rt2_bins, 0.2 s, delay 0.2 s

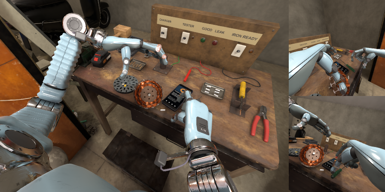R 431 67 857, 30 46 -84, 90 15 40, 30, tips 17 51 128, 16 126 127, 7 69 82, -10 63 72, -20 60 63. L 472 223 934, -31 -51 -81, -75 65 -12, 108, tips 17 -9 119, 25 -170 117, 6 -171 117, -11 -171 113, -28 -166 92. Camera 156 39 1224, 56 32 -76, 50 -87 0

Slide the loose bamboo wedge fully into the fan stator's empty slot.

0 128 128 128 128 128 128 186 128 128 128 128 128 128 128 128 128 128 128 128 128 128 128 127 127 129 128 128 128 0 128 128 128 128 128 128 128 128 128 128 128 128 128 128 128
